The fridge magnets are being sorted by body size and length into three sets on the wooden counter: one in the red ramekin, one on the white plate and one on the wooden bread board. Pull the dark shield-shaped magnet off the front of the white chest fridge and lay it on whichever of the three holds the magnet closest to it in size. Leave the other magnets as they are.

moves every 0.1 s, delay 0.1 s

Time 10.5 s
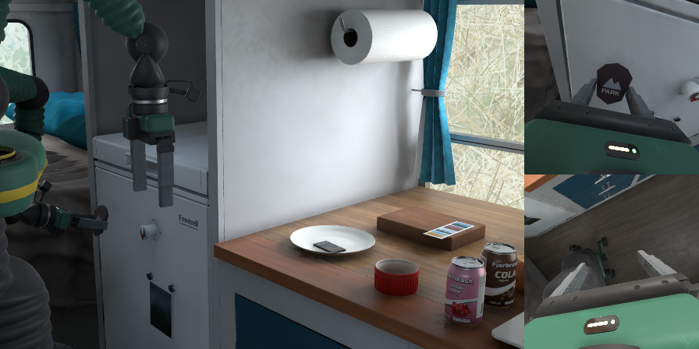C514 R451585542500600500552500415110e396462535 L383653716568536563568500427065e349556689

L508485478487500513500
L510483475488499513500
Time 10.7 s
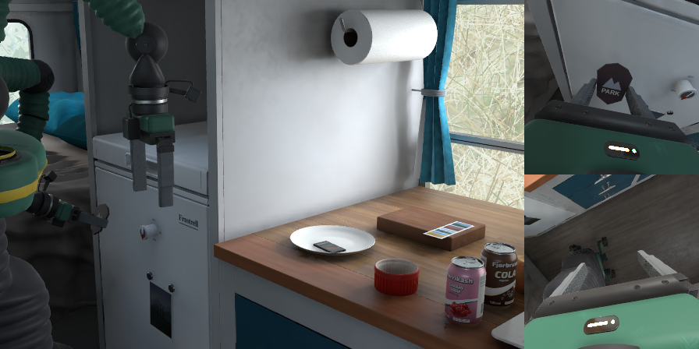C514 R451585542500600500552500415110e396462535 L384651711564548560568499427065e353546689

L511481473488499513500
L512480470487500513500
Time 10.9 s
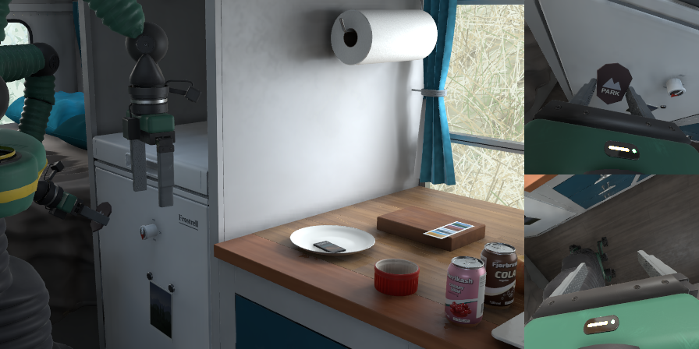C514 R451585542500600500552500415110e396462535 L386647706559559555569499428065e357535688

L513479468487500514500
L513478465487499514500
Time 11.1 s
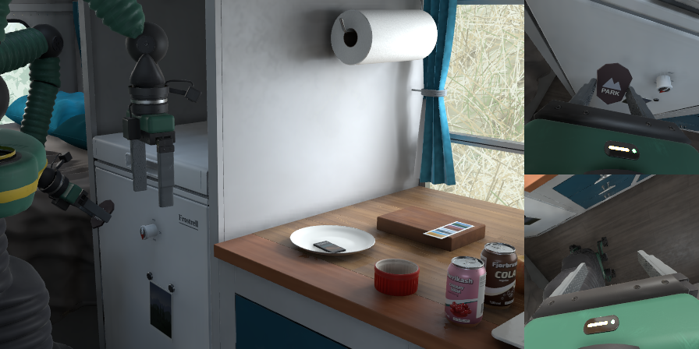C514 R451585542500600500552500415110e396462535 L389643700553569549569499428065e362524685

L513478462487499514500
L512478459487499514500
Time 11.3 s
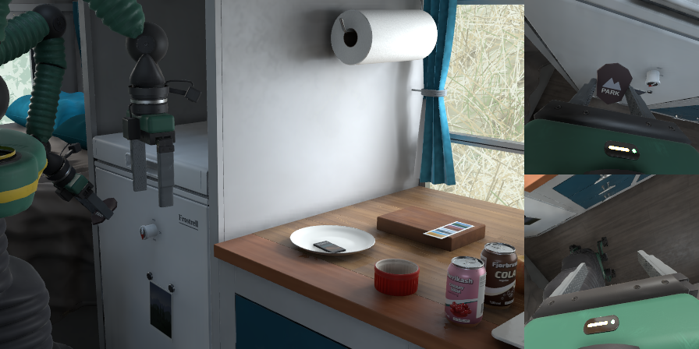C514 R451585542500600500552500415110e396462535 L391639693545578543570499429065e366512678

L511479456487499513500
L510480451487499513500
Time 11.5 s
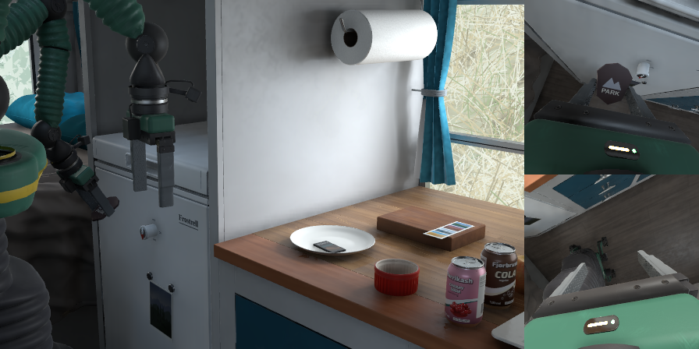C514 R451585542500600500552500415110e396462535 L394635684537586536570500429065e370501670

L507482448487500513500
L504484446487500513500
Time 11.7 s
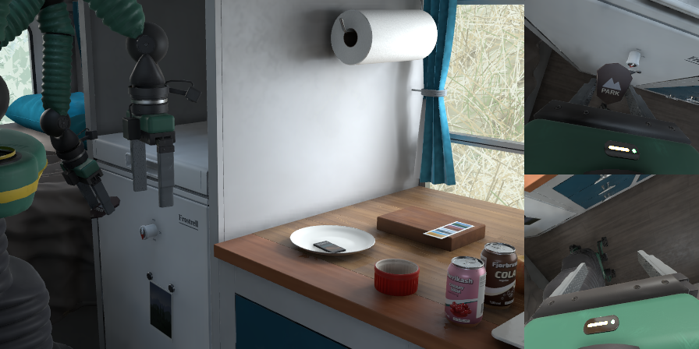C514 R451585542500600500552500415110e396462535 L396631674528592528571500430065e372492661

L501487446488499512500
L499491454490499510500
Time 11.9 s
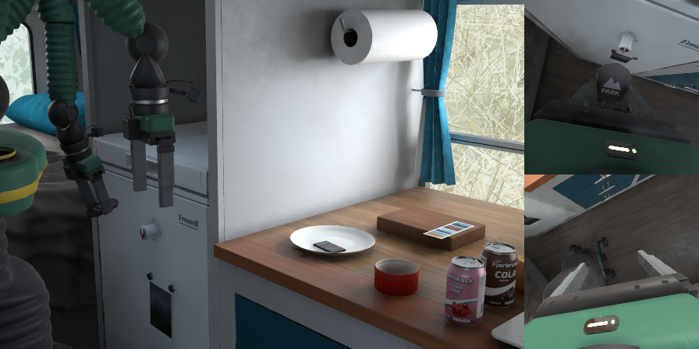C514 R451585542500600500552500415110e396462535 L396628663520596520571500430065e374486651

L498495465493500507500
L498497480496500504500
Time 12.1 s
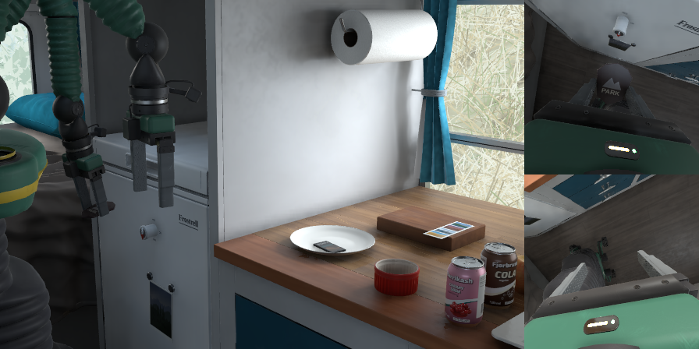C514 R451586541500600500552500415110e396462535 L396627654513598514572500430065e376483642

hold
hold
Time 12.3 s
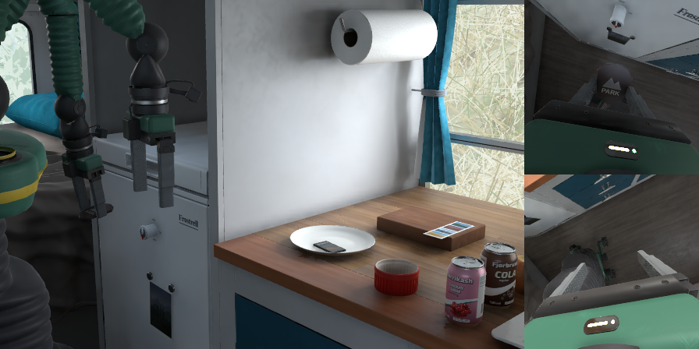C514 R451586541500600500552500415110e396462535 L396626650511599512572500430065e377482638

hold
hold
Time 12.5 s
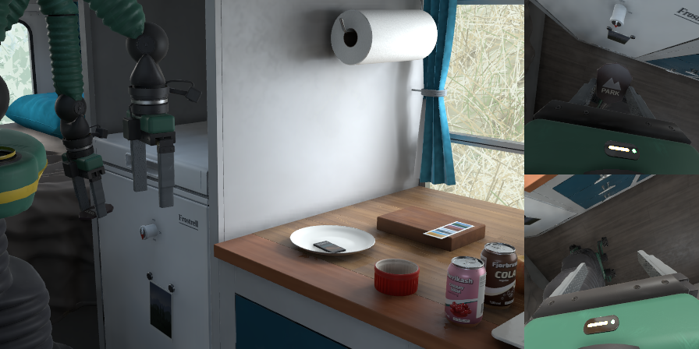C514 R451586542500600500552500415110e396462535 L396626651511599511572500430065e377482638

hold
L499499500
L498500501
hold
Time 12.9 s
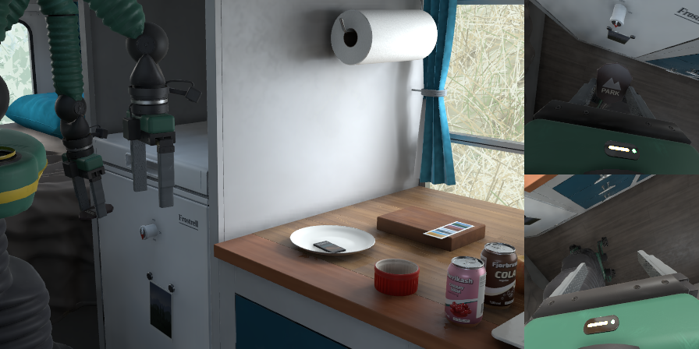C514 R451586541500600500552500415110e396462535 L396626651511599511572500430065e377482638

hold
hold
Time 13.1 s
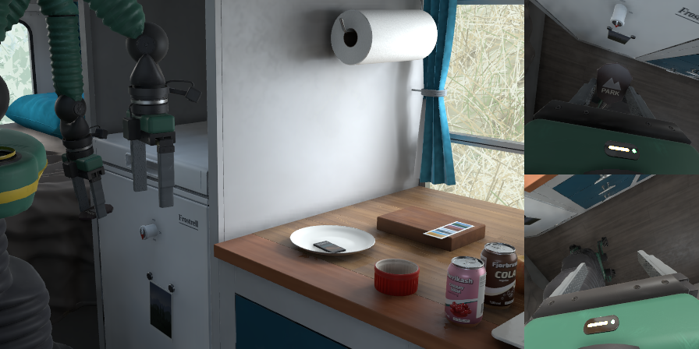C514 R451586542500600500552500415110e396462535 L395627651511599511572500430065e377482638

B502498498
B507492493
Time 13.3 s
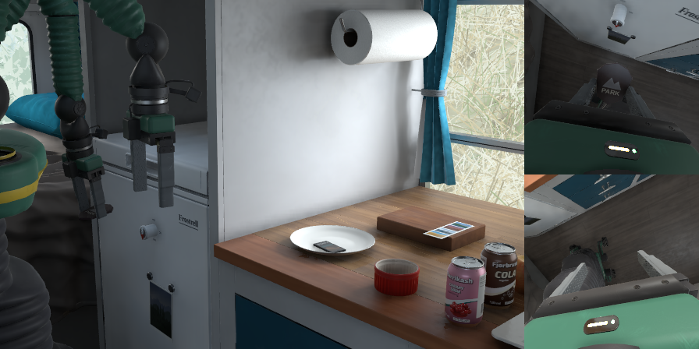C514 R451585541500600500552500415110e396462535 L396627651511599511572500430065e377482638

B515483485
B523474478
